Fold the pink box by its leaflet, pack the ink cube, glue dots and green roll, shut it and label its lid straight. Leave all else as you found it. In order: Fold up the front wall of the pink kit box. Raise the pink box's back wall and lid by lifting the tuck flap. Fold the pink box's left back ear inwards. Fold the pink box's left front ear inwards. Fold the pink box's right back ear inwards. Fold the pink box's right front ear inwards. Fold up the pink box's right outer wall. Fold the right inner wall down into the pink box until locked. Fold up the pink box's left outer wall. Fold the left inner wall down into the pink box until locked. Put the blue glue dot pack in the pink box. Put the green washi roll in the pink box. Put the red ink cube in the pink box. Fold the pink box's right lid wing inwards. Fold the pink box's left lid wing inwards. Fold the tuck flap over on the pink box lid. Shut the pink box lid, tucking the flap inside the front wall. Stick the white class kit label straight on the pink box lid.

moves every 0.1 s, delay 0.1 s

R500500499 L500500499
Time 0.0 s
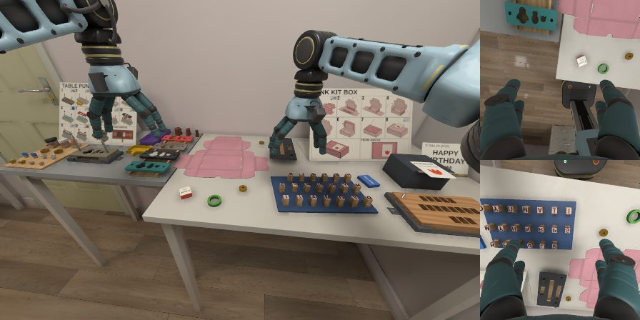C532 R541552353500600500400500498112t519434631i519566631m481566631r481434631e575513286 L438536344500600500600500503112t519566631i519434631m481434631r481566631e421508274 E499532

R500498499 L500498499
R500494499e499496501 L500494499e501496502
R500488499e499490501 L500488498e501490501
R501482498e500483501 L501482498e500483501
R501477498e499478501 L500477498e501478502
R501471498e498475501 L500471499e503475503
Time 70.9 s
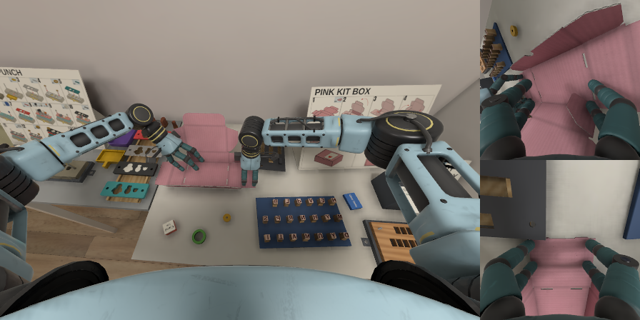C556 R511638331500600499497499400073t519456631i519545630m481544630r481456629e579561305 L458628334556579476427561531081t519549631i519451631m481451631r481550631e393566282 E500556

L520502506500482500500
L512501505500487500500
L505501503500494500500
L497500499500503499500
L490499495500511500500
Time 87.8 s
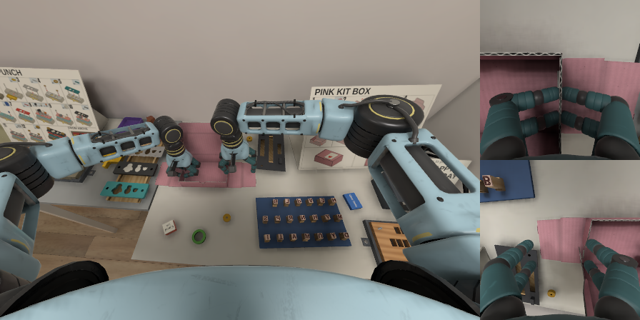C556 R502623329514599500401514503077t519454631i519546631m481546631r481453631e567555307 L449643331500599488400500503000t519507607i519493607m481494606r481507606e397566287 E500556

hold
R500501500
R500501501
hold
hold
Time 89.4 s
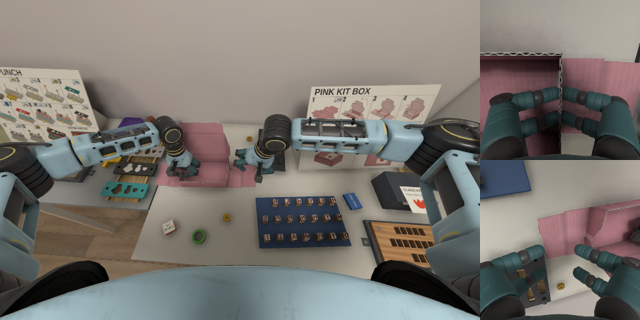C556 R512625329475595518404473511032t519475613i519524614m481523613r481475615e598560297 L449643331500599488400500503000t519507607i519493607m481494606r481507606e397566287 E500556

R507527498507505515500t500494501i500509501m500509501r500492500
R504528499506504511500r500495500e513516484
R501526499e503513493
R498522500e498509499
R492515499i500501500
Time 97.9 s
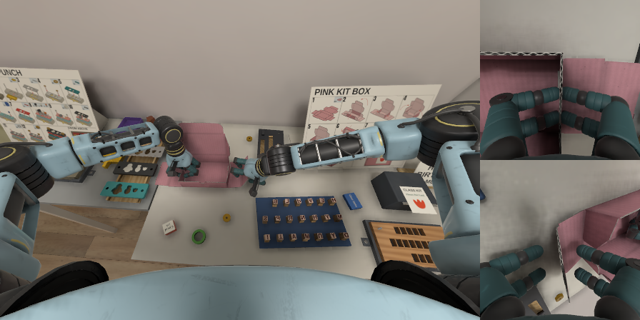C556 R505637329458585531413453514040t519472613i519528612m481528612r481472612e594552300 L449643331500599488400500503000t519507607i519493607m481494606r481507606e397566287 E500556

R481486499498494508500
R482484500496491512500
R482484502494487515500
R482485503493486517500
R479487504493486518500e499504501
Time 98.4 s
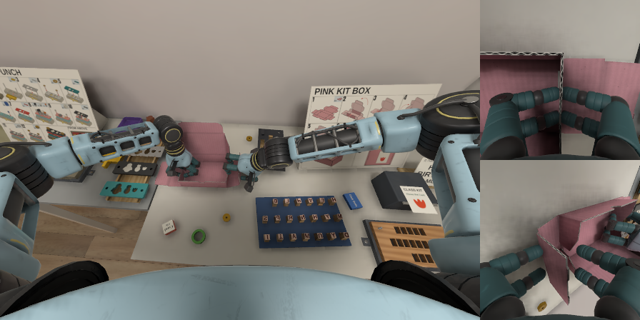C556 R497631328444580521419442507040t519472612i519528612m481528612r481472612e592549301 L449643332500599488400500503000t519507607i519493607m481494606r481507607e397566287 E500556

R475491504493487515500e498522501
R472496503493489510500
R477498501494491506500
R485499499
hold
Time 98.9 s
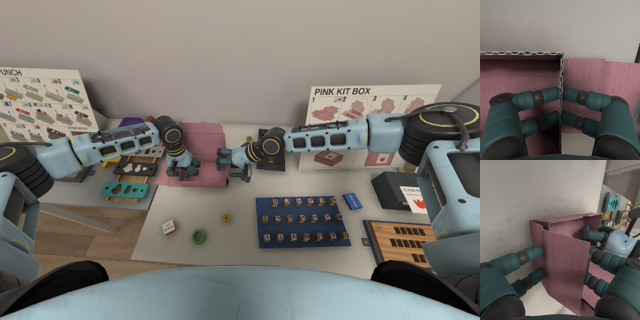C556 R487628329430571502429430501040t519472613i519528612m481528612r481472612e590555302 L449643331500599488400500503000t519507607i519493607m481494606r481507607e397566287 E500556

hold
hold
hold
R519488498500500498500i500497497m500497497
R539476495500500495500
R557475493500500493500e544476477
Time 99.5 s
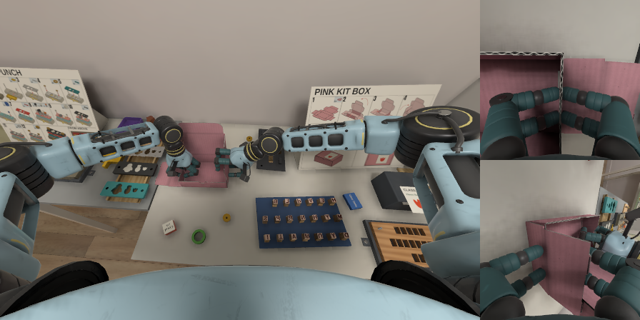C556 R487627329430571501429430501040t519472613i519528612m481528612r481472612e590556301 L449643331500599488400500503000t519507607i519493607m481494606r481507606e397566287 E500556

R565484492500500492500i500497499m500496499e543480471
R567498492499500491500t500504498i500495498m500495498r500506497
R564510493499500491500t500512494i500486492m500486492r500517491
R546529494499499492500t500502498i500499500m500499500r500502498
R524544496499499494500t500501498i500502501r500500499e501512499
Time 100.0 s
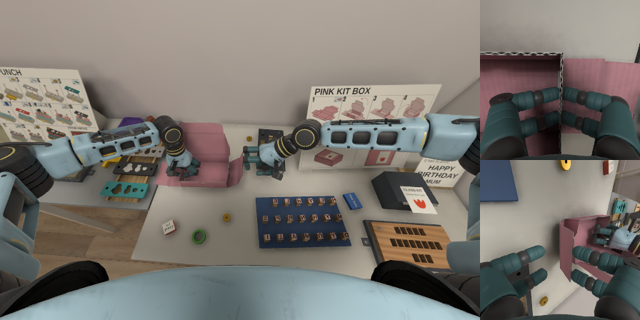C556 R513622326438578502422438501028t519476611i519520608m481520608r481477610e608549290 L449643331500599488400500503000t519507607i519493607m481494606r481507606e397566287 E500556

R493545498t500498500e482515516
R470535500500500500500e472513524
R461516500500500507500
R463501501501501513500m500501500
R467489503501501518500
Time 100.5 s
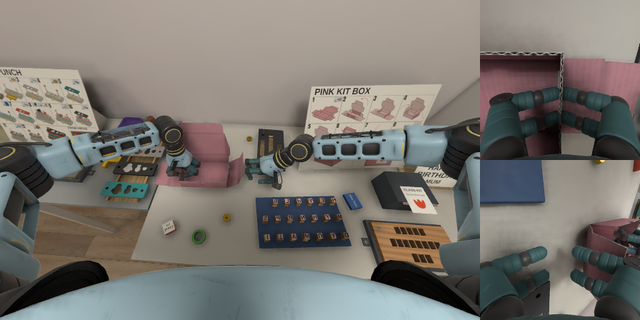C556 R512637325440580500420440501029t519477609i519522609m481522609r481478609e603555293 L449643331500599488400500503000t519507607i519493607m481494606r481507606e397566287 E500556

R469485506501501518500
R467486509
R465488512500500504500
R464491511500500495500e464484525
R466495509500500487500
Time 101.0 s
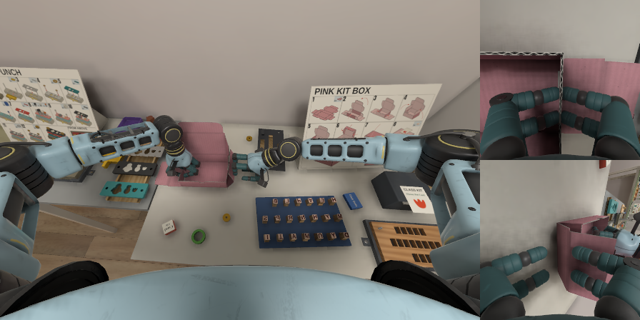C556 R497632328426567501433426501029t519477609i519522609m481522608r481478609e599562295 L449643331500599488400500503000t519507607i519493607m481494606r481507606e397566287 E500556

R474499506500500481500m500501501
R482503503500500477500 L500506498
R488507502500500475500i500505504m500506504
R494509501500501474500m500505504e449470513
R498510501500501474500i500501501m500504503
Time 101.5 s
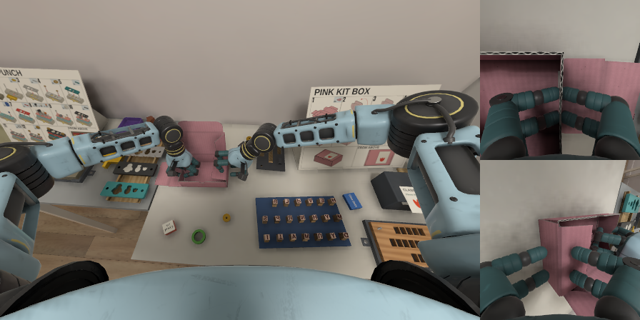C556 R488632330444583500417444501029t519477609i519522608m481521608r481478609e581550305 L449643332500599487400500503000t519507607i519493607m481494606r481507607e397566287 E500556

R500510500500500475500m500501501
R501511500500500475500
R502512500500500475500
R504512500500500475500m500499499
R506511499500500476500
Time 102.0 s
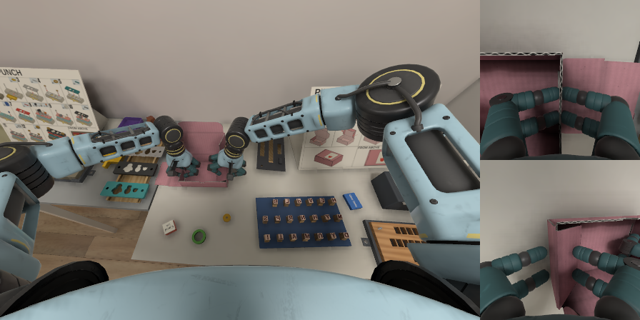C556 R488637330478597500403478502030t519477609i519523609m481524610r481478609e562543308 L449643332500599488400500503000t519507607i519493607m481494606r481507607e398566287 E500556

R505507499500500483500m500499499e469502497
Re482501498
Rm500499500
hold
hold
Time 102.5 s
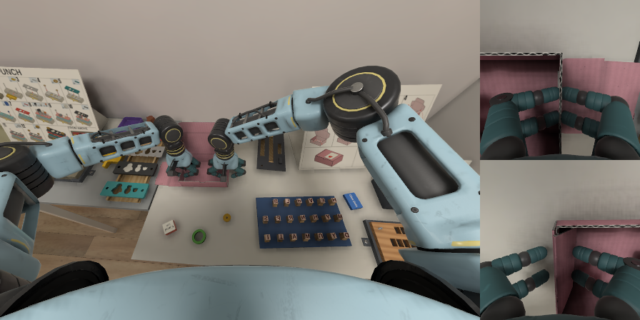C556 R491640330500600500400500502030t519477609i519523609m481523609r481478609e551543307 L449643332500599488400500503000t519507607i519493607m481494606r481507607e398566287 E500556

Ri500499500
hold
Rt500505500r500505500
R502501500i500501500
Rt500505500i500501500
Rt500505500r500505500
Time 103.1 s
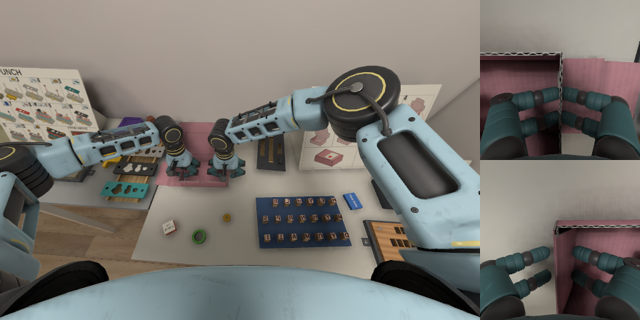C556 R491640330500600500400500502025t519481609i519523609m481523609r481481609e551543307 L449643331500599488400500503000t519507607i519493607m481494606r481507607e398566287 E500556

Rt500505500r500505500
Rt500505500r500505500
Rt500505500r500505500
Rt500505500r500505500
Rt500505500r500505500
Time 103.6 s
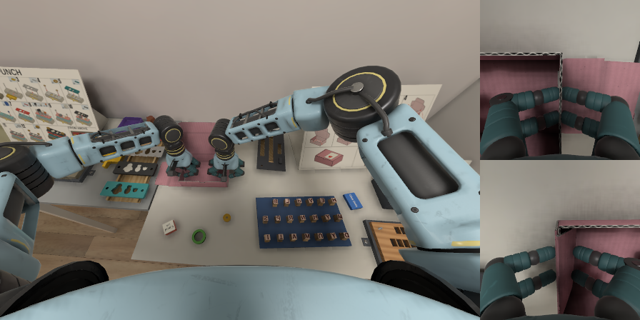C556 R491640330500600500400500502019t519489609i519523609m481523609r481488609e551543307 L449643331500599488400500503000t519507607i519493607m481494606r481507607e398566287 E500556

Rt500500501r500505500
Rt500501499i500497499m500497499r500502499
Rt500506495i500488494m500488493r500509493
Rt500511490i500480487m500480486r500515486
Rt500512489i500480484m500479483r500518482
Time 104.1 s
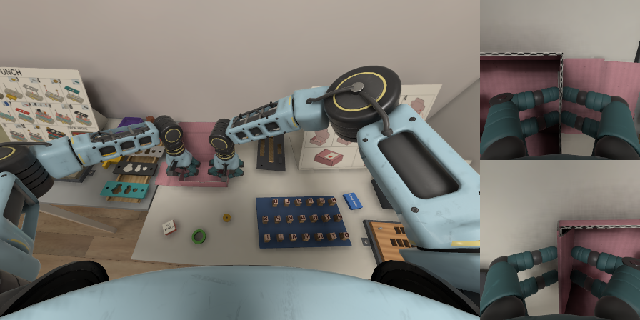C556 R491640330500600500400500502010t519492607i519519607m481519608r481493607e551543307 L449643331500599488400500503000t519507607i519493607m481494606r481507607e397566287 E500556

Rt500509492i500485488m500485488r500515486
Rt500505498i500489492m500489492r500511493
R498500500
hold
R499501500i500489491m500489491
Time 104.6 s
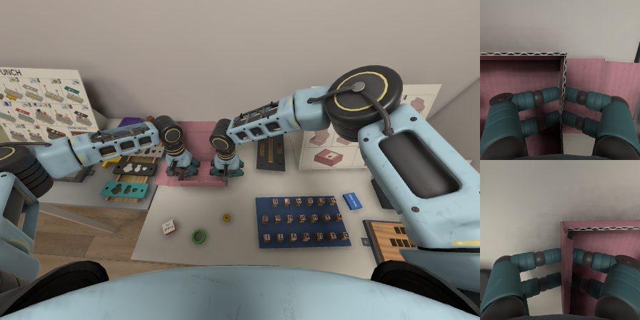C556 R491640330499600500400499502000t519497604i519513605m481513605r481497604e551543307 L449643332500599488400500503000t519507607i519493607m481494606r481508607e397566287 E500556

hold
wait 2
R499501499
hold
R500501500
hold
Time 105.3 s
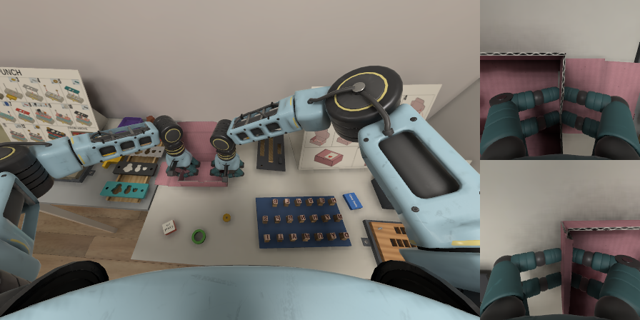C556 R492640330499600500400499502000t519497604i519513606m481513605r481497604e551543307 L449643331500599488400500503000t519507607i519493607m481494606r481508607e397566287 E500556

hold
R499502499t500504499i500490491m500490491r500509494
R499505499t500501501i500494494m500493494r500505498
R499508500t500499502i500497497m500497497r500502500
R499510500t500498502i500499498m500499498r500500501
R499512500t500498503i500501499m500500499r500499502e500515501
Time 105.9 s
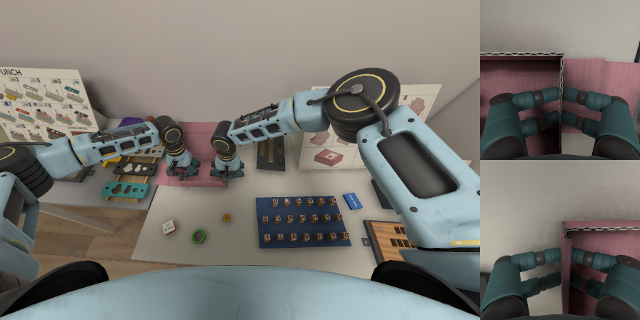C556 R492642330500600500400500502001t519496605i519514606m481513606r481496604e551544307 L449643332500599488400500503000t519507607i519493607m481494606r481507607e397566287 E500556

R500514500i500502500m500501500r500498503e502517501
R500512500t500499501i500503501m500503502r500498503
Rt500501500i500500501m500501502r500501502
Rt500501501i500500502
Rr500502501
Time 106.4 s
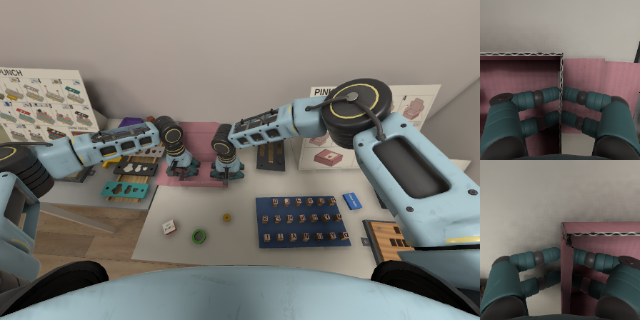C556 R492645331499600500400499502004t519494606i519515604m481514604r481494606e552548308 L449643332500599488400500503000t519507607i519493607m481494606r481507607e397566288 E500556

Ri500501503m500501503
hold
Ri500501501m500501501r500501500
Rt500500499i500500499m500500499r500500499
Rt500498500i500502500m500502500r500498500
Rt500495500i500504500m500504500r500495500
Rt500495501i500505501m500505501r500495501
Ri500505502
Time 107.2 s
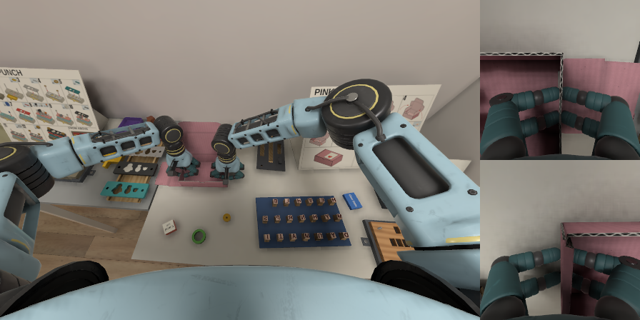C556 R492645331499600500400499502005t519494605i519515603m481515603r481494605e552549308 L449643332500599488400500503000t519507607i519493607m481494606r481507607e398566288 E500556

Rt500497502i500505502m500504502r500496502
R501505499t500497502i500505502m500504502
R502503500504501497500i500505502m500504502r500497502
R502498500513502493500t500497502i500505502m500504502e492496499
R501494501521502489500i500505502m500504502e488495498
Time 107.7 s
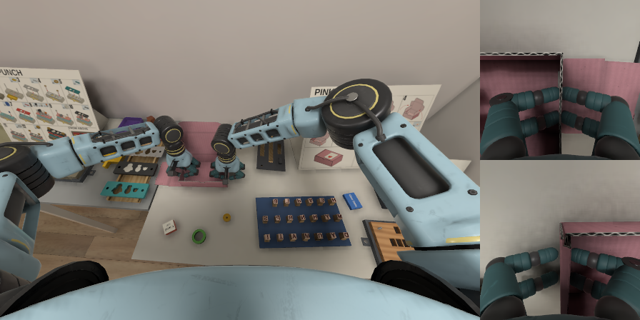C556 R492645331500600501400500502012t519490606i519518604m481518604r481490606e552548307 L449643332500599488400500503000t519507607i519493607m481494606r481507607e398566288 E500556

R500491501526503487500t500498502m500500501r500500501e485497497
R500489502527503487500t500500501i500504503m500495500r500501500e482498496
R500487502528503487500t500501499m500492499e481505496
R500486502528503487500t500502499e480511496
R500486502528503487500i500498499m500493498e479516495
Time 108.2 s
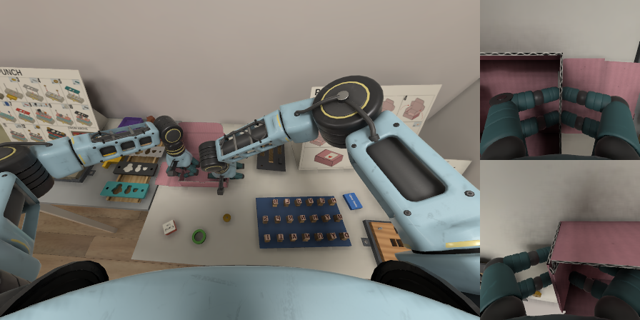C556 R492641332517593534401515508018t519488608i519522606m481518606r481489607e546547306 L449643332500599488400500503000t519507607i519493607m481494606r481507607e398566287 E500556

R501487502527503487500i500494498e479520493 Le502501502
R501488502527503487500i500491498m500495498e479525492
R501488503527503487500i500492498e481527491 Lt500498499i500503499m500502499r500497499
R501489502527503487500i500493499m500499500e481530489
R501490501523502490500i500494499m500501501e484526490
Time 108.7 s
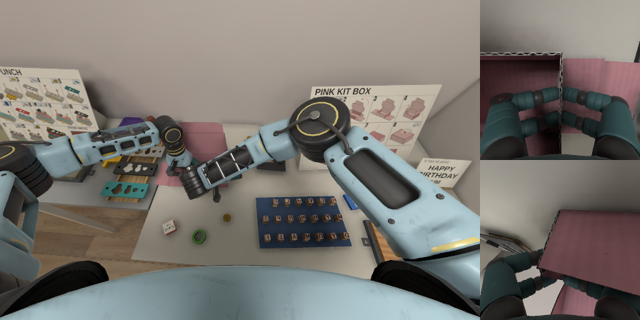C556 R493634334535568565406528521011t519490607i519516605m481511604r481489607e538555303 L450643331500599487400500503000t519507607i519493607m481494606r481507606e398565287 E500556

Ri500495499m500502501
R502497500507501497500
Ri500496498
R502501500m500501500
hold
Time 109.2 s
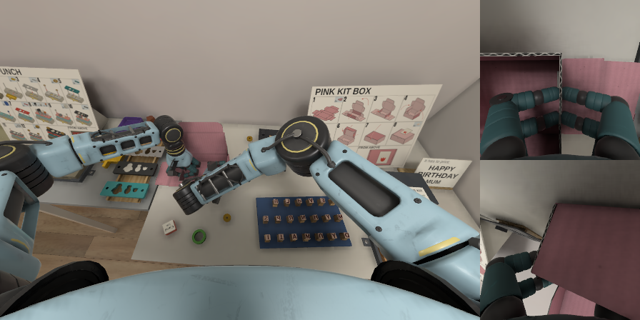C556 R493631334542550576410531530007t519490607i519513605m481512605r481489607e534562300 L450643331500599487400500503000t519507607i519493607m481493605r481507606e398565288 E500556

Rt500503502i500502503m500499504r500503501 Lm500502501r500498501
R502500500499499500500i500503504r500503502 L500503498
Rt500503502i500504504r500503502 L500501498
Rt500498501m500497502r500504501 L500500498m500501502
Rt500497500m500496501r500504500 Lm500501501r500498501
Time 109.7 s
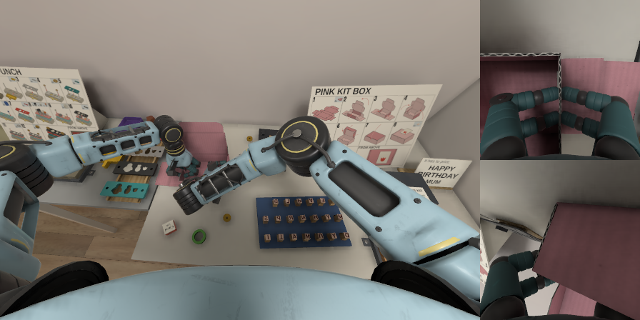C556 R493631334542550576410531529007t519492609i519515608m481512608r481492609e534562301 L450643331500599487400500503000t519507608i519493607m481493606r481507606e398565287 E500556

R501501499m500496501
Rm500495500r500502500
Rt500501500i500499500m500499500
Rt500503498i500497498m500498497r500503497
R502501499497501501500i500496497m500497496r500504496
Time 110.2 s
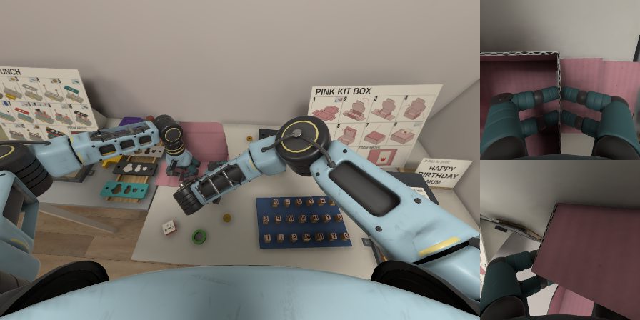C556 R493631334542550576410531529011t519489609i519517609m481508610r481494610e534562300 L450643331500599486400500503000t519507608i519493608m481493607r481507607e398565287 E500556

R502502500494502502500t500503499i500495498m500496497r500504497
R502502500492503503500t500501500i500497499m500497498
R502502500491503503500t500501499i500497499
R502503500490504503500t500502499m500497499
R503504501490504503500
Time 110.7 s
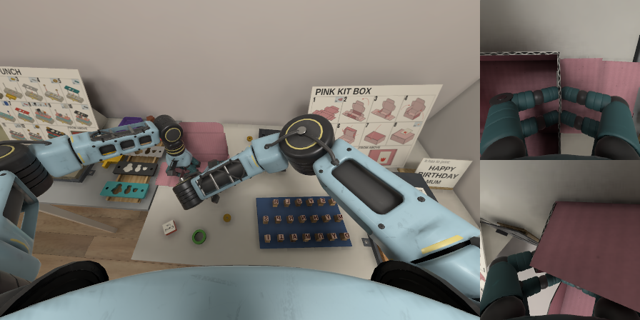C556 R493632334542557571409531529007t519491609i519514608m481508607r481496608e536561301 L450643331500599486400500503000t519507608i519493608m481493607r481507607e398565287 E500556

R503505501492503503500
R503506500493502502500t500503498m500498502r500504498
R503507500
R503507500497501501500
R503508500498501501500i500498499m500498502
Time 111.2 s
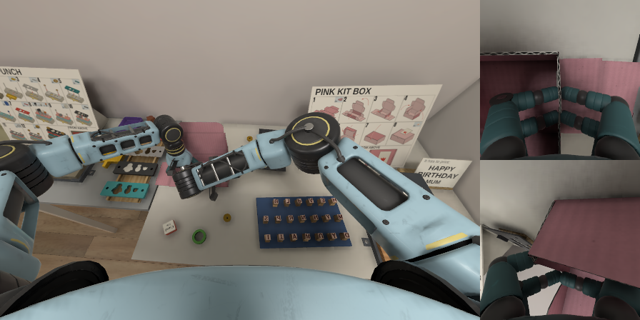C556 R493632334542565563409531529008t519490609i519514608m481507605r481495609e538561302 L450643331500599486400500503000t519507608i519493608m481493607r481507607e398565288 E500556

R504508500498501501500
R504508500
hold
hold
R503505500501500499500t500505497i500497498m500496502r500506496
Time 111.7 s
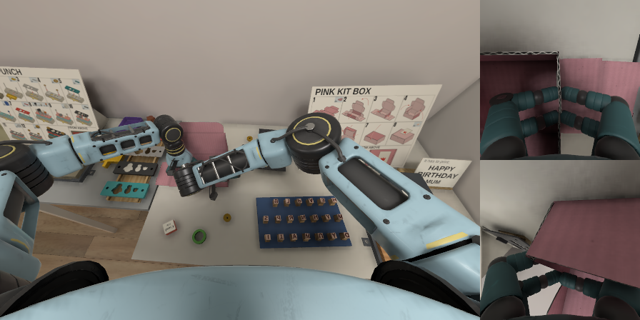C556 R493633335542567561409531529007t519490610i519513607m481507603r481495609e539562303 L450643331500599486400500503000t519507608i519493608m481493607r481507607e398565288 E500556

R503503500503500499500i500496498
R503501499504499499500
R503500499504499499500r500506495
R503500500503500499500
Rm500495500
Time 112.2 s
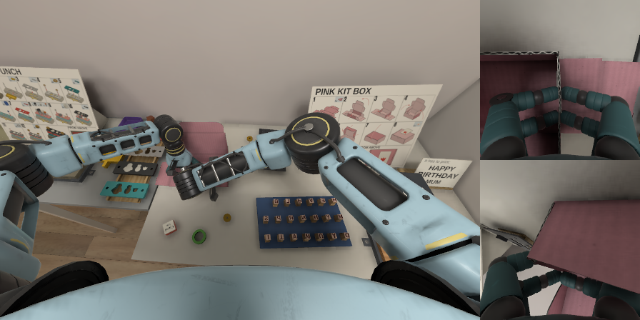C556 R493632334542564564409531528006t519490609i519512607m481507605r481496609e538561302 L450643331500599486400500503000t519507608i519493608m481493607r481507607e398565287 E500556

hold
R503501500
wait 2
R502500500504499499500i500499499m500494499
R502499499508497498500
R502498499512496497500
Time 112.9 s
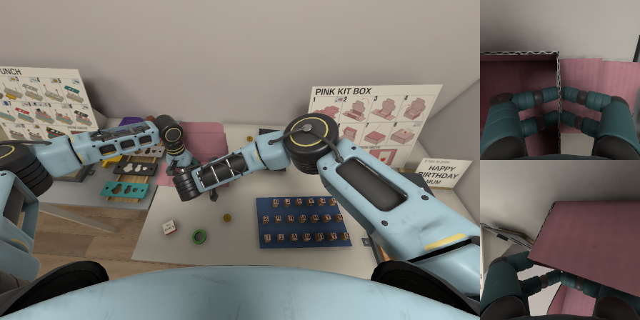C556 R493632334543563565410532529005t519490609i519511607m481507605r481496609e537562302 L450643331500599486400500503000t519507608i519493608m481493607r481507607e398565287 E500556

R501497499512497497500
R501498499509498498500
Ri500498500m500495499
Rt500502499i500499501m500497500r500505497
Rt500501500i500501502m500499501r500503498
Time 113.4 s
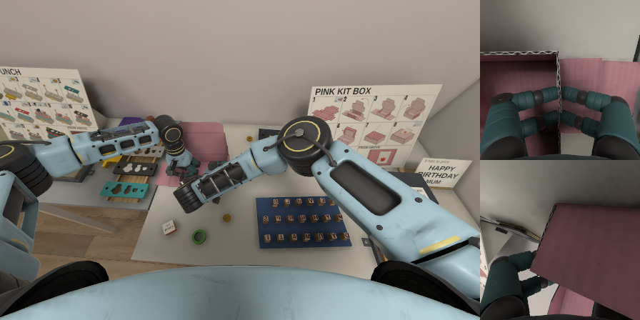C556 R493631334542552575409531529004t519492609i519512607m481506607r481495609e535562301 L450643331500599486400500503000t519507608i519493608m481493607r481507607e398565287 E500556

hold
Ri500500501r500504497
hold
Ri500499500
R501500500498501500500m500498499 Lt500498499i500504497r500499501
R501501500494504500500
R502503500491507500500
R502504500490508500500
R502504500490507501500m500498500r500505497
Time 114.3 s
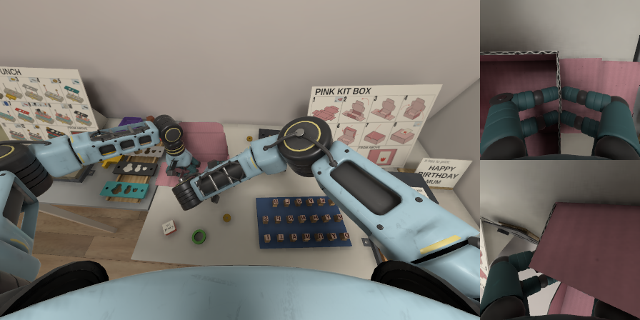C556 R493632334544555571411532531005t519492609i519513608m481506607r481495610e535562301 L449643331500599486400500503000t519507608i519493607m481493607r481507607e398565287 E500556

R502505500492506501500t500502498i500499499r500505496
R502506500493504501500t500503498i500498499m500498501r500506496
R503507500t500504497r500507495
R503507500497502501500i500497499
Rt500505496i500497498m500497501r500508494
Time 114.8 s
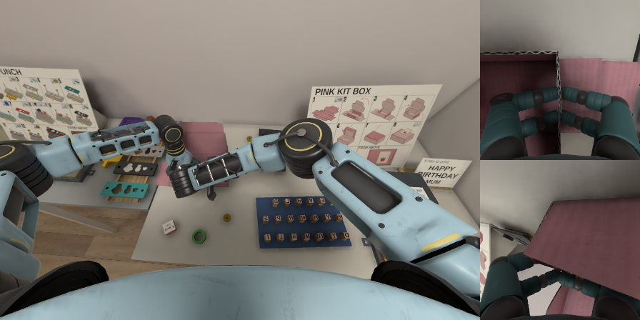C556 R494633334549563561413535534006t519490610i519512607m481505604r481495610e535563301 L450643331500599486400500503000t519507608i519493607m481493607r481506607e398565288 E500556

R503507500499501500500
hold
hold
R503507499500502498500
R503507499501504496500m500498503r500507496
R503507499502505494500i500498500
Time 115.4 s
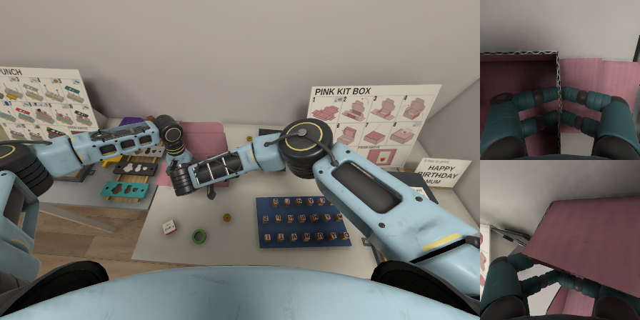C556 R494633335549564560413535534005t519490610i519511607m481505603r481495610e535564301 L450643331500599486400500503000t519507608i519493607m481493607r481506607e398565288 E500556

R503508499502505494500t500505497r500506496
R503508499501504496500i500499500
hold
hold
hold
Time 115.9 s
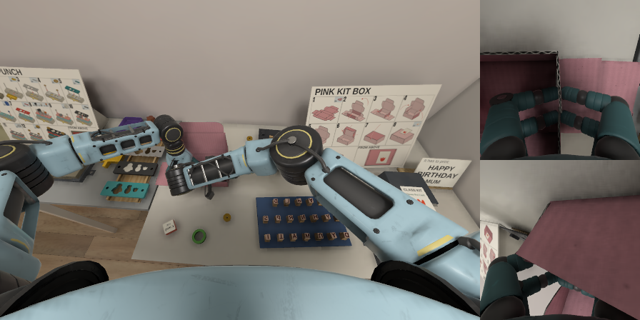C556 R494633335556559558417540540006t519490610i519511606m481505603r481494610e531566299 L450643332500599486400500503000t519507608i519493607m481493607r481506607e398565288 E500556

Rt500506496i500498500m500498503r500507495
R503509499t500507495i500496499m500496502r500510493
Rt500508494m500495501r500510492
Ri500496498
R503510499
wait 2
R503507498503497500500t500509494i500495498m500494500r500511491
R503504498505493501500t500510492i500492496m500492499r500514489
R503501498507490501500m500492498r500514488
R503499498508490502500t500510492
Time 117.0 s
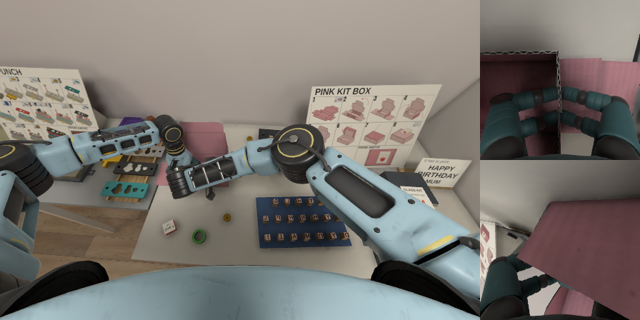C556 R494632335553558562415537537004t519490610i519510606m481504604r481495610e532565299 L450643331500599486400500503000t519507608i519493607m481493607r481506607e398565288 E500556

R502499498506493501500m500491496
R503499499t500509493i500492495
Rt500508494
hold
hold
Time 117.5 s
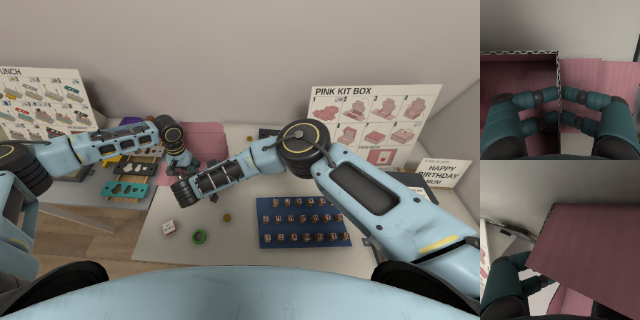C556 R494632334546555570411534532003t519492609i519511606m481504606r481495611e534563300 L450642331500599486400500503000t519507608i519493607m481493607r481506607e398565287 E500556

hold
hold
R502501499499500500500t500507495i500492496m500492496r500513488
R502502500498501500500t500506495m500493496r500512489
R502503500497501501500i500493497m500493497
R502503500497502501500t500505496m500494497r500512490
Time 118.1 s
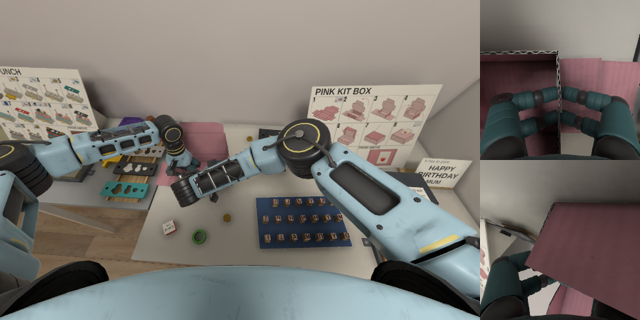C556 R494632334546556568412534532003t519492609i519511605m481504606r481495611e535563300 L450643331500599486400500503000t519507608i519493607m481493607r481506607e398565287 E500556

R503504500496502501500
R503505500496502501500r500511490
R502506500496501501500
R502506500496501501500
Rm500495499
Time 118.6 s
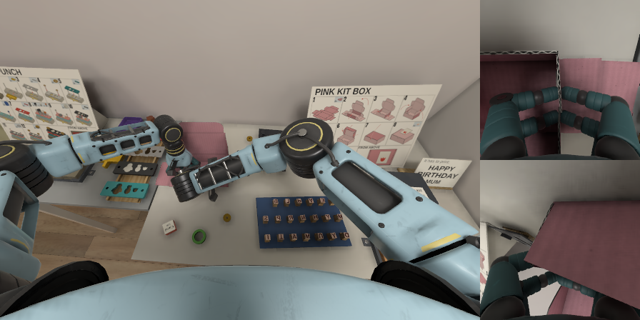C556 R494633334546561565411533532003t519492609i519511606m481504604r481494611e536564301 L450643331500599486400500503000t519507608i519493607m481493607r481506607e398565288 E500556

Rr500511491
hold
Ri500494496m500495500
hold
hold
